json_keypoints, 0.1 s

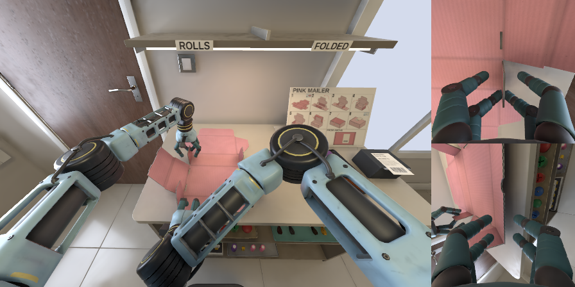R 336 79 55, 70 -2 -72, -72 4 -70, 34, tips 19 -25 131, 19 25 131, -19 25 131, -19 -24 131. L 610 122 58, 0 0 -100, 2 100 0, 45, tips 18 31 131, 19 -31 131, -19 -7 129, -19 7 129. Base. Head 0 41. Camera 138 1 526, 75 0 -66, 0 -100 0
{"right": {"points": [252.7, 81.7, 140.6, 355.7, 77.8, 73.4, 317.1, 79.9, 35.8], "thumb": [18.6, -25.3, 131.2], "index": [18.6, 24.8, 131.2], "middle": [-18.6, 25.3, 131.4], "ring": [-18.6, -24.4, 131.0]}, "left": {"points": [609.4, 122.2, 177.6, 610.2, 154.7, 57.5, 608.9, 89.4, 57.6], "thumb": [18.5, 30.8, 131.2], "index": [18.6, -30.7, 131.0], "middle": [-18.6, -6.9, 129.3], "ring": [-18.6, 6.9, 129.4]}, "base": [0.0, 0.0, 0.000], "head": [0.000, 0.720]}

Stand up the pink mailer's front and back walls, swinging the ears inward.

{"right": {"points": [250.4, 81.0, 134.5, 354.3, 78.3, 68.7, 316.2, 79.0, 30.5], "middle": [-18.6, 25.2, 131.5], "ring": [-18.6, -24.0, 130.9]}, "left": {"points": [609.3, 121.9, 177.6, 610.2, 154.6, 57.6, 608.9, 88.9, 57.7], "thumb": [18.4, 31.0, 131.2], "index": [18.6, -30.9, 130.7], "middle": [-18.6, 9.0, 121.2], "ring": [-18.6, -8.8, 121.6]}, "base": [0.0, 0.1, 0.000], "head": [0.003, 0.721]}
